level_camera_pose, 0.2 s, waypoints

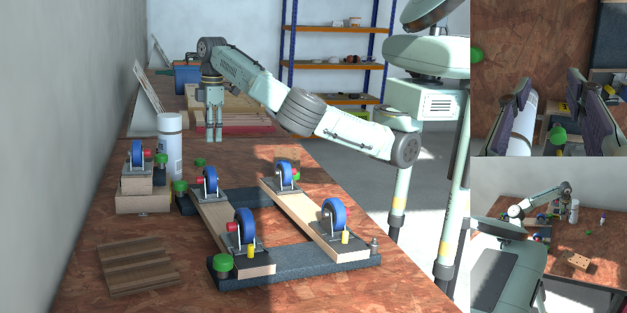R -61 350 1284, 0 100 0, 31 0 -95, 47. Base. Camera 513, 1 31 95, 100 -3 0
R485588571500600500531500405047 B500500500

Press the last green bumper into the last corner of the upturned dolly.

R485587571500600500530500405047 B477465500
